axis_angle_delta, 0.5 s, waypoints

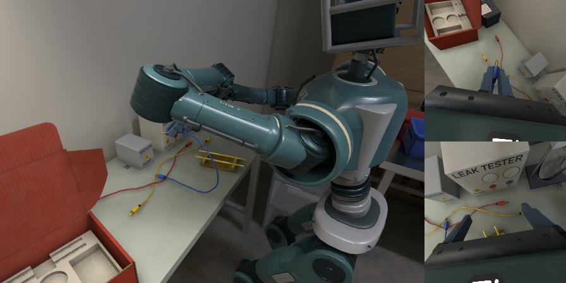R 546 -9 138, 55 7 -83, 14 -99 1, 110. L 422 244 266, 43 52 -74, 77 -63 1, 13. Base. Camera -79 718 671, 50 -67 -54, -79 -61 3

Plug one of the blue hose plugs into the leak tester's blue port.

right position: 0.0 0.0 0.0
left position: -1.1 -1.0 -1.1; rotation: -0.52 0.52 0.68 3.0; gripper: 0.0
